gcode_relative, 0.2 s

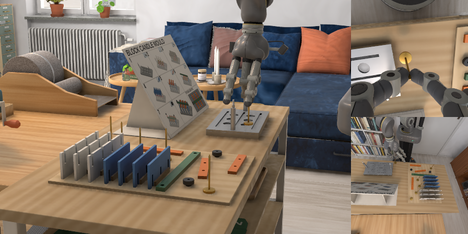R 443 -53 919, 0 11 -99, 1 99 11, 0, tips 0 -12 175, 30 99 175, 0 9 178, -30 99 175. Camera -26 1428 1264, 41 -87 -26, -90 -43 -1

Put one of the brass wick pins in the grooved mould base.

G91 G1 X16.6 Y-44.7 Z2.7
